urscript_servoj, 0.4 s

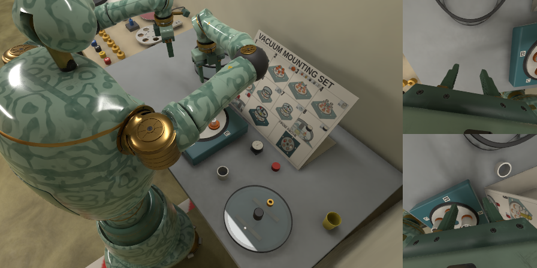R joints 104 17 -102 82 -116 107 -27, 516 -82 128, -8 -11 -99, 84 -54 -1, 58. L joints 86 25 -69 89 127 -133 66, 530 120 166, 1 0 -100, -69 -72 -1, 50. Torso joints 297. Base. Camera -126 -537 842, 45 37 -81, 57 -82 -6
servoj([1.8193, 0.2921, -1.7768, 1.4349, -2.0279, 1.8624, -0.4715]) # right
rq_move(121) # right
servoj([1.5078, 0.4340, -1.1963, 1.5569, 2.2114, -2.3290, 1.1471]) # left
rq_move(140) # left
set_torso([0.297])
set_base([0.000, 0.000, 0.0000])

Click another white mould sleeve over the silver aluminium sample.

servoj([1.7773, 0.0982, -1.9160, 0.8802, -1.9897, 1.8307, -1.0720]) # right
set_base([0.000, 0.000, 0.0001])
